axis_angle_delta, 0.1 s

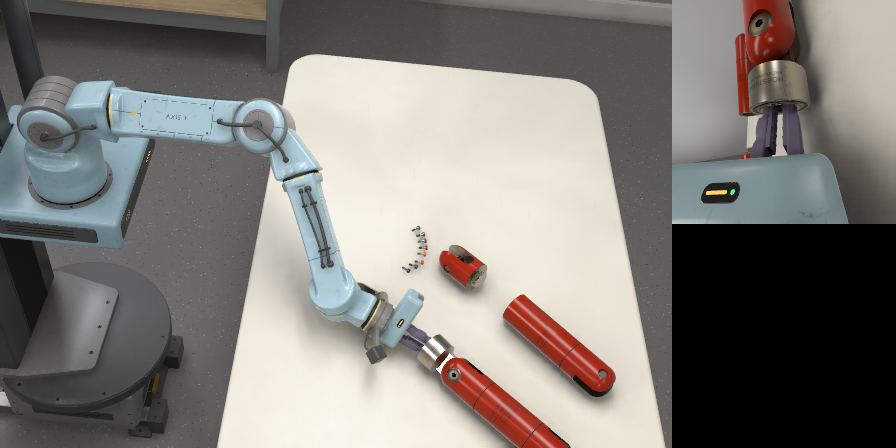R 797 -312 29, 91 -29 -31, -41 -40 -82, 7. Base. Camera 627 -1206 1317, -1 67 -74, 99 8 6

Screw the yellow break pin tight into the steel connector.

position: 0.1 -0.1 -0.1; rotation: 0.75 -0.66 -0.05 9.2; gripper: 0.4
